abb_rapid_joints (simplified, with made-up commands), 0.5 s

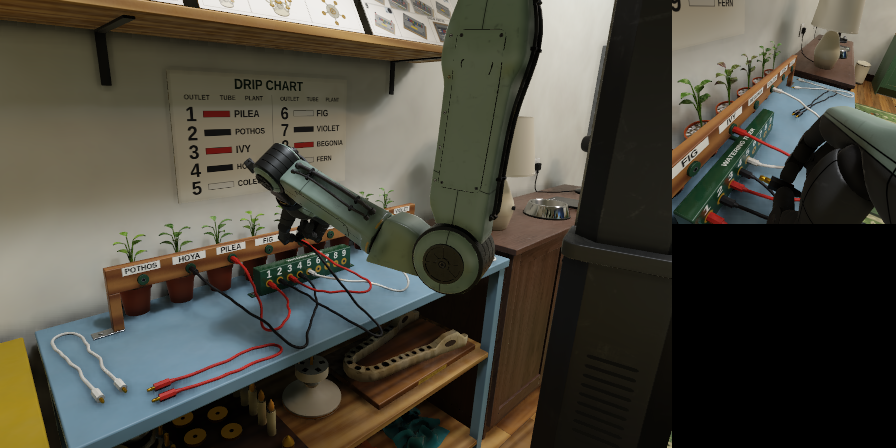R joints -4 -4 117 -43 -97 102, 508 -124 950, 42 -10 -90, -20 -98 1, 0, tips 22 42 128, 25 67 131, 8 53 77, -14 51 67. Torso joints 744. Base. Camera -109 573 1263, 56 -78 -28, -81 -59 1
MoveAbsJ [-3.8,-4.0,116.8,-43.3,-96.5,102.1], v10, fine, tool0;
g_MoveTo 0.0;
Set_thumb [22.1,42.0,128.0];
Set_index [24.5,67.3,130.7];
Set_middle [8.5,53.4,76.5];
Set_ring [-13.5,50.9,67.5];
Set_torso [744.0];
Set_base [0.0,0.0,0.0];

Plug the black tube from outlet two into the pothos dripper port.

MoveAbsJ [-19.9,1.0,108.9,-45.7,-99.3,112.7], v300, fine, tool0;
Set_thumb [24.4,58.9,119.2];
Set_index [28.2,50.9,120.8];
Set_middle [8.5,53.4,76.4];
Set_ring [-13.5,51.0,67.4];
Set_base [-0.1,0.0,0.0];
